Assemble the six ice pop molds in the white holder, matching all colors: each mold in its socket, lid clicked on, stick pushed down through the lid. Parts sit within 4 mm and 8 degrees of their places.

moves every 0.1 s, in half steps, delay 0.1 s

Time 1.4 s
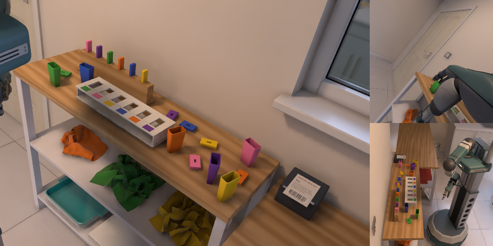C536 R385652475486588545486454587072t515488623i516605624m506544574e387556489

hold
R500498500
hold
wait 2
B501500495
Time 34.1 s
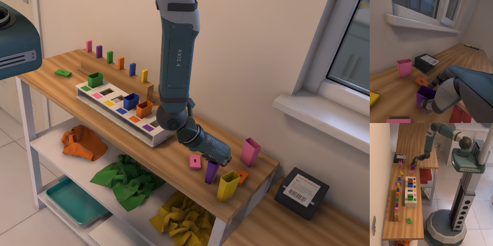C536 R547665439518588543592500461020t514522625i515571626m507544569e495533422

R500496500m500500504
R500484500496494499500m500500504
R499470502487486498500t501495500i500505500m500500503
R499472504473472494500t501484500i500516500
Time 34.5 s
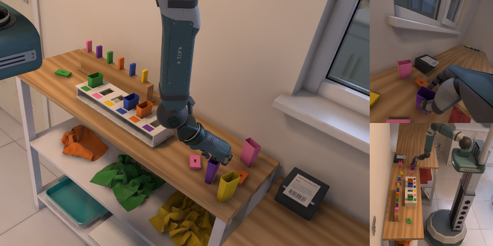C536 R546662439517590540594498465022t515521625i515573626m507544573e495530422

R500482506462460491500m500500501
R500490508455454490500
R498494509455452490500
R498494509455452490500
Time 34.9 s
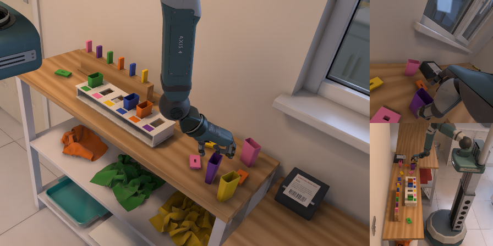C536 R546659439515597517599485498044t515507625i515587626m507544574e494526424

R498494509455452489500
R498496509455452489500
R496500507455452489500
R496504507455452489500
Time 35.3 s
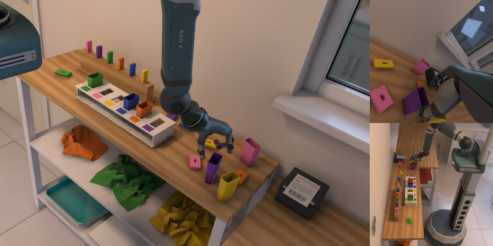C536 R546659440522597491591483537045t515506625i515587626m507544574e493525426

R496506507455452489500
R497508505455454489500
R497508505459456487500
R497508503466464489500
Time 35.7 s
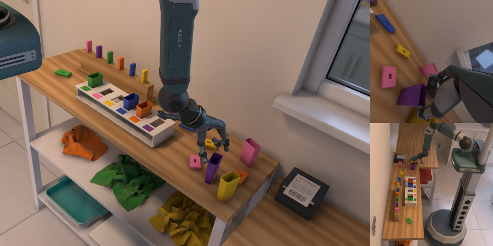C536 R546660440537588470572493569045t515506625i515587626m507544574e493527429

R497506503472472492500
hold
R498502501496496499500
hold
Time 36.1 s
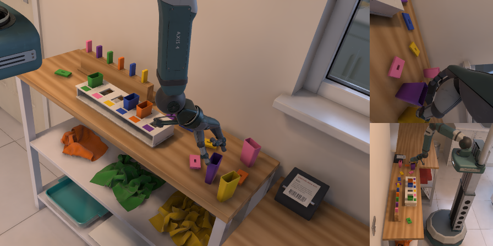C536 R546661440544583465563500578045t515506625i515587626m507544574e493528430

R500500500500500500500
R500500500t500505500i500496500
R500508500
R502518499i500496500
R502522501t500504500i500496500
R502518501i500496500
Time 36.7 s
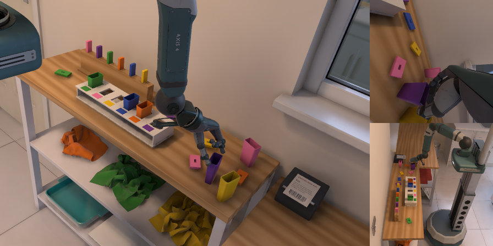C536 R546663440544583465563500578038t515510625i515583626m507544574e493531430

R498510501t500503500i500496500
Rt500503500i500495500
R500500500t500499500i500499500
Rt500503500i500496500m500500499
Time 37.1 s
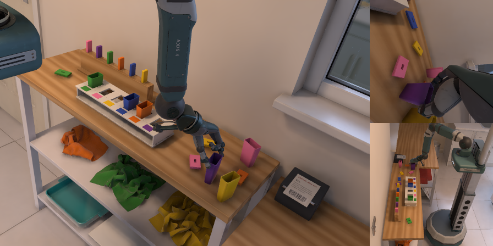C536 R546665440544583465563500578035t515512625i515580626m507544574e494532430

Rt500506499i500495499m500500497
Rt500507499i500494499
Rt501507499i501494499m500500497
R502500499509512510500m500500497
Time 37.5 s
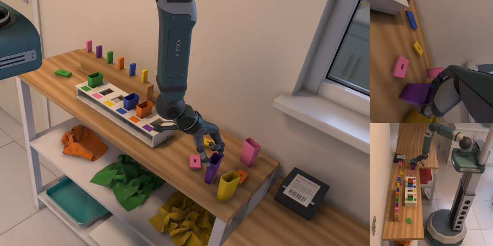C536 R546665440544583465563500578033t515513624i515579625m507544571e494532430

R506500498521526521500t500506500m500500497
R508500498530538529500m500500497
R507500496534546529500
R507500494535550527500i500494500m500501498
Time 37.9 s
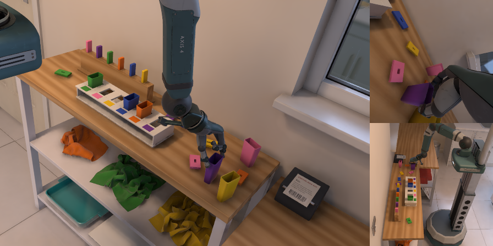C536 R546665440520594474580499560033t514513624i515579625m507544567e494529428

R507500494535552521500
R505500494536554516500
R505502494537554512500
R502502493532548509500
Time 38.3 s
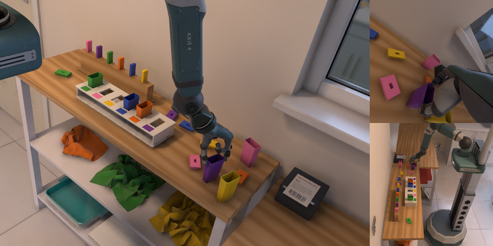C536 R547665440503600493595500530033t514513624i515579625m507545566e494528426

R500502494527538506500
R499500496515524502500
R498494501506508500500
R491474511500498500500
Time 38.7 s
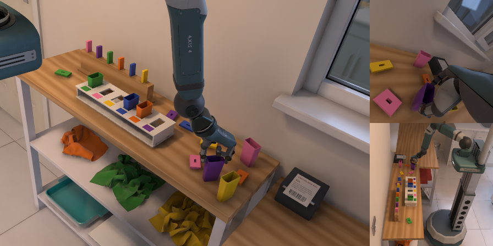C536 R547665440499600509600500507033t515514624i515579625m507545566e494528425

R478454523498492501500
R457448546496484499500
R437452567496476499500
R426460581494472500500
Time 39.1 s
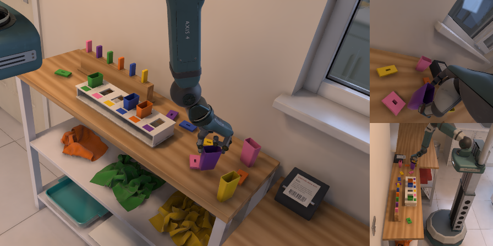C536 R540656446499600507599500515033t515514624i515579625m507545566e490518430

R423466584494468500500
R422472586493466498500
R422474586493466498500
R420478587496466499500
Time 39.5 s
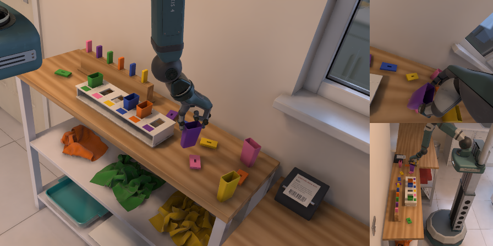C536 R524650462499600502593500538033t515514624i515579626m507545566e483510442

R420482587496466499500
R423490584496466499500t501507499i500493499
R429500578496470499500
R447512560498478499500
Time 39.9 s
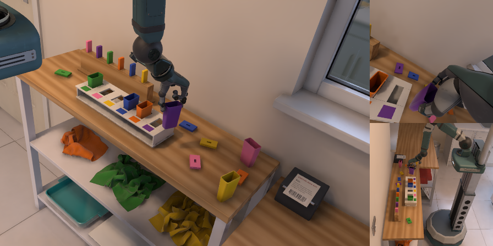C536 R509646479501600498581501559032t515515624i515578625m507545566e474507453

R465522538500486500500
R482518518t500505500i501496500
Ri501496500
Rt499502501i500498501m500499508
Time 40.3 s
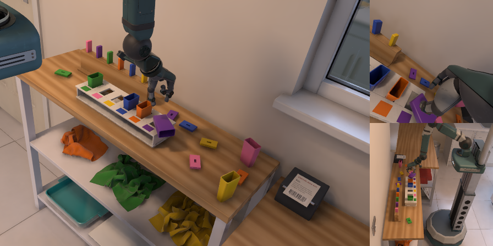C536 R502650485501600497576501565021t516522624i515571625m507545566e473509457

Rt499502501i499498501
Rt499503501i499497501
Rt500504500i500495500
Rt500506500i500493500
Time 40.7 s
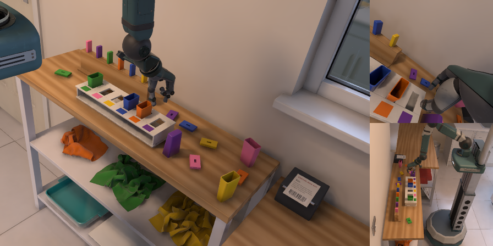C536 R502650485501600497576501565016t515525625i515568626m507544573e473509458

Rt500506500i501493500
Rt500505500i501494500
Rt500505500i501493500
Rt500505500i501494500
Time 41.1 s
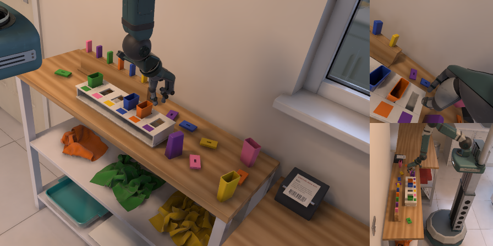C536 R502650485501600497576501565005t515531625i516559626m507544574e473509458

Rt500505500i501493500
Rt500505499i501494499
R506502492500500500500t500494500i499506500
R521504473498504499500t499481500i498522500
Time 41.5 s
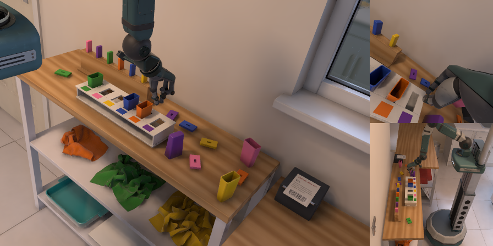C536 R502650485501600497576501565000t515537624i517552626m507544574e473509457

R542508452496506495500t499471500i498533500
R558512430495508491500t500478500i500520500
R569514417493508490500i500514499
R572514412488506489500i500506499
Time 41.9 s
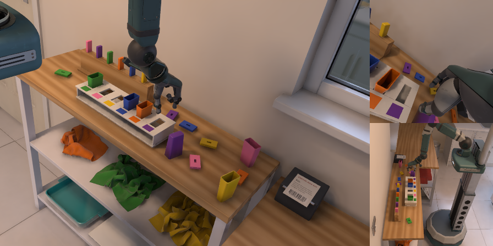C536 R512652474506600494579499562038t515510625i515581626m507544574e480512449

R574516411486502488500
R574516411485500486500
R574514411483498484500
R574516411483498486500
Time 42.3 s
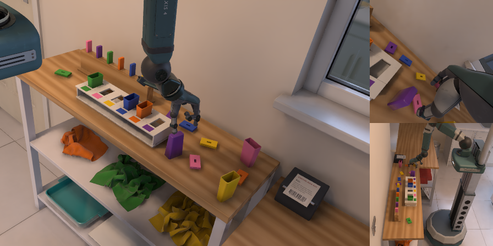C536 R527655456514598484580498561043t515507625i515586625m507544574e487517438

R574516411483500486500
R574516411482500489500
R572514414483500491500
R569514417485502492500
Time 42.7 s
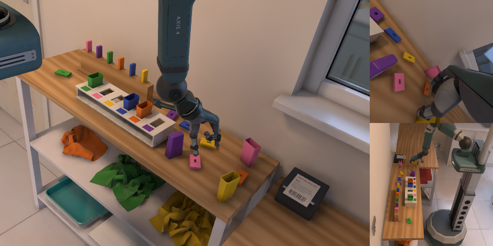C536 R543658438523593473579499562043t515507625i515586625m507544574e493523426

R561512425488504493500
R547510442
R530506460495502497500
R515502479
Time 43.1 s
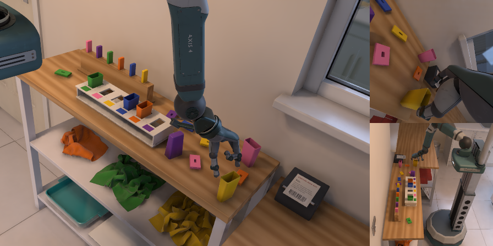C536 R555660424525590465580500560043t515507625i515586625m507544574e495527419

hold
hold
hold
R498508501t500505500i500494500
R498518501
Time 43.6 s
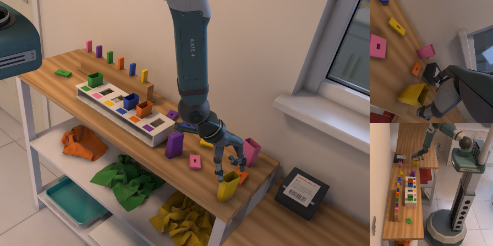C536 R556661423526590465580500560043t515507625i515586625m507544574e495528418

R498522501i500494500
R501518502t500503500i500495500
Rt500503500i500495500
R500504500t500498500i500495500
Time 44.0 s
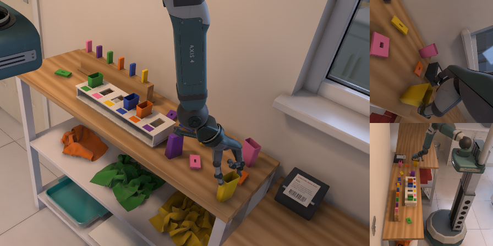C536 R556665423526590465580500560034t515512625i515579625m507544574e496531418

Rt500501500i500498500
Rt501506500i501495500m500500498
R500500500502502499500i501496500m500500497
R501500498510514505500t501508499i501495499m500500497
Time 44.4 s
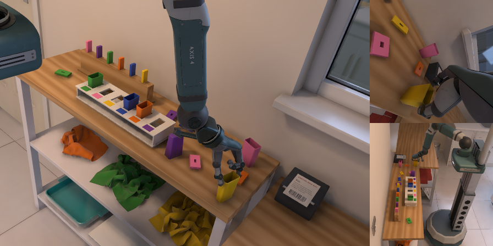C536 R556665423526590465580500560034t515512625i515577625m507544573e496531418

R503502497521526513500i500494499m500500497
R505502496528536517500m500500497
R505502496532544515500t501506500m500500497
R505502494535548512500
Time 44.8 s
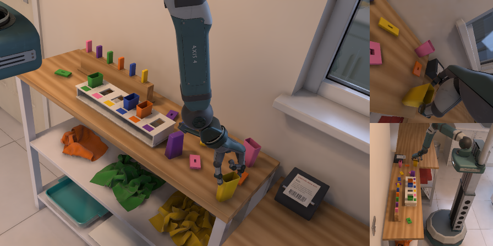C536 R556665423512596476590500543033t514513624i515577625m507544569e496530417

R502502493534550511500m500500497
R502502493536550508500
R500502494535550504500
R500502492535550500500
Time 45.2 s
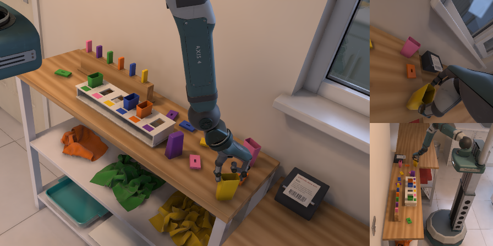C536 R556665422500600499600500508033t514513625i515577625m507544566e496530414

R498504492535548498500
R498504494530542495500
R496502495524532495500
R499500496513518496500
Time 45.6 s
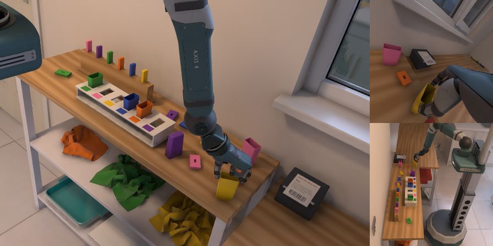C536 R556665422505598521597500476033t515513625i515577625m507544565e496531413

R498494501
R495472506
R489448512500498500500
R471434530498492501500
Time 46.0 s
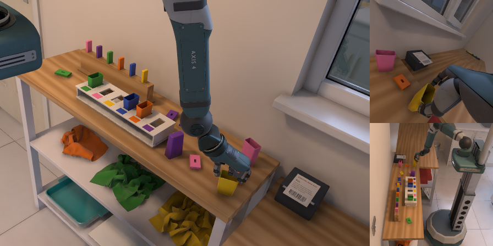C536 R555662423508596525596500472033t515513625i515577625m507544565e495526413

R454430549498486501500
R442438563498484501500
R434448572498482501500
R431458577498478501500
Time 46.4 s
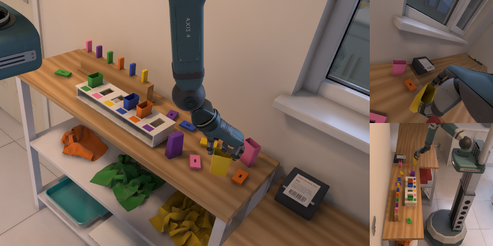C536 R545648433505597524598499481033t515513625i515577625m507544565e490512420

R430464580498478501500
R429470582498476501500
R427472583496474501500
R425474583496474501500
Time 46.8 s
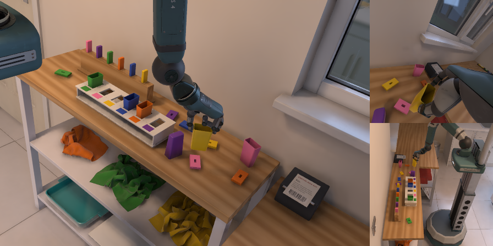C536 R528640450501597523600499500033t515513625i515577625m507544565e484503430

R427476583498474501500
R427480583498472501500
R425482585498472501500
R423482586498470501500
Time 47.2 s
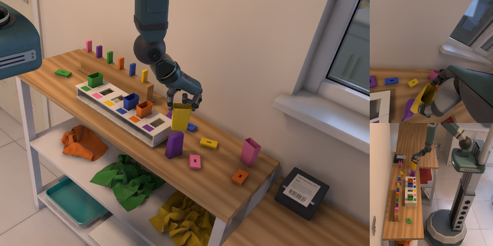C536 R513636466497598520598499519033t515513625i515577625m507544565e476498441

R423484584498470501500
R423486584498468501500
R423490586498468501500
R423494586498468501500
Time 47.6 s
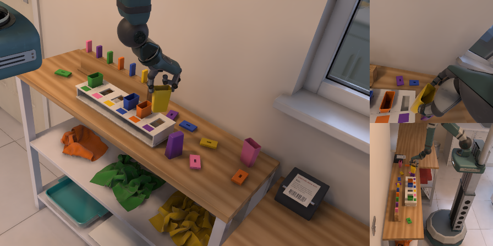C536 R499633481493598517592499538033t515513625i515577625m507544565e467494451

R421496584498468501500
R421502584498468499500
R422508582499470498500t499506499
R424520581500470500500
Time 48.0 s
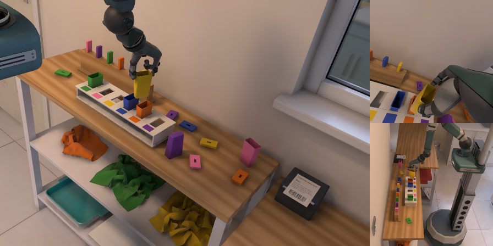C536 R481633499490599513580500560033t515513625i515577625m507544565e457495462

R427532578500472500500
R437550567498476501500
R449562553500482500500
R468562533500488500500
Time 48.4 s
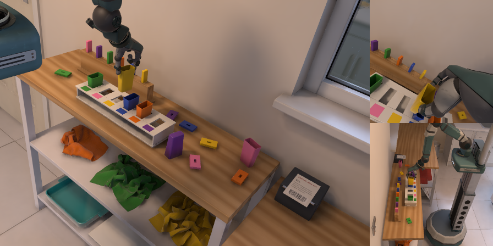C536 R470641511489599510569500572033t514513624i515577625m507544565e451504473

R484552515
R493530504
hold
hold
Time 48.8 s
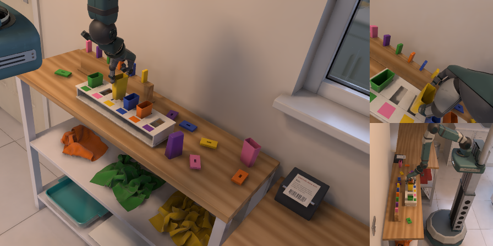C536 R467650515489599510566500575033t514513624i515577625m507544565e451511477

hold
R498500501501498498500
R498502501503496495500
R498510501
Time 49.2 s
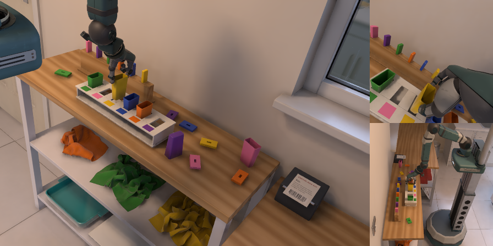C536 R466650515490599511565498576033t514513624i515577625m507544565e451511477

R500518500
R500532500
R500542500
R499546498t501506500
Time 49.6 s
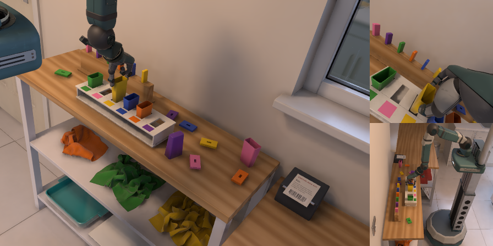C536 R466655515490599511565498576033t514513624i515577625m507544565e452517479

R502542499
R502528499
R500514500
hold
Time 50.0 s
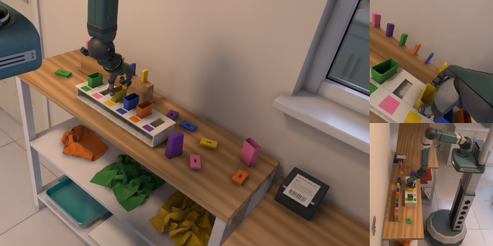C536 R466662515490599511565498576033t514513624i515577625m507544565e453523481

hold
Rt501504500i501495500
R500502500t500501500i500498500
Rt500499500i500501500
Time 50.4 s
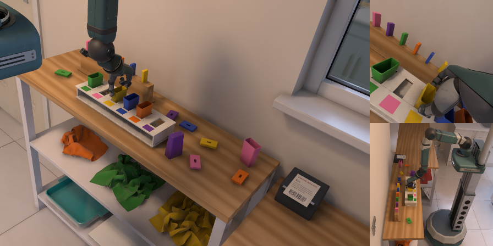C536 R466663515490599511565498576033t514513624i515578625m507544565e453524481

R499494498t500497500i500503500
R501472498499498498500t500495500i500505500
R508450493499500498500t500499500i500501500
R532450467499504496500i500501500m500500502
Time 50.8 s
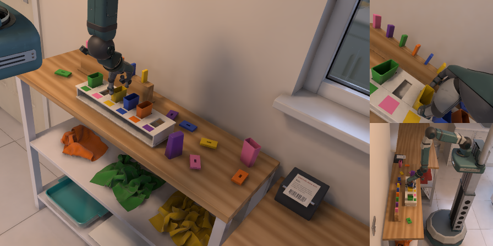C536 R468656514492599511565497576038t514509624i515581625m507544565e453518479

R556464442496508493500t501502500m500500505
R572486426493510492500m500500506
R577504423491510490500m500500506
R579512422490508488500
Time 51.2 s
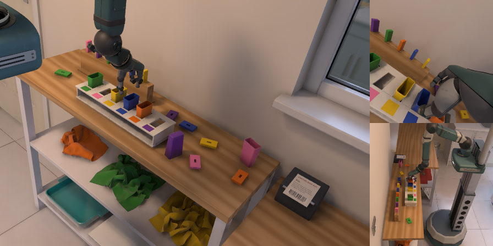C536 R480653501498600507569497572037t515511624i515581625m507544572e462514471

R579514422490506486500
R580514419488506487500m499500501
R580514419488506489500
R580514419488508489500
